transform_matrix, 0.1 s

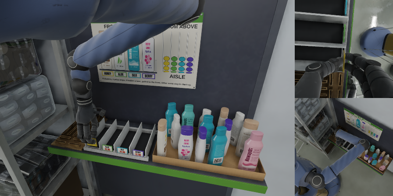R 624 2 78, -4 0 -100, -100 0 4, 0, tips 0 -10 176, 15 10 177, -15 9 178. Base. Camera 59 -416 605, 87 23 -45, 24 -97 -2
matrix: 0.004 -0.999 -0.037 0.624 -1.000 -0.004 -0.004 0.002 0.004 0.037 -0.999 0.078; gripper: 0.000; thumb: 0.000 -0.010 0.176; index: 0.015 0.010 0.177; middle: -0.015 0.009 0.178
base: 0.000 0.000 0.000

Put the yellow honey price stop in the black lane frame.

matrix: 0.004 -0.999 -0.036 0.624 -1.000 -0.004 -0.003 0.001 0.003 0.036 -0.999 0.075; thumb: 0.000 0.015 0.161; index: 0.015 -0.012 0.167; middle: -0.015 -0.014 0.166
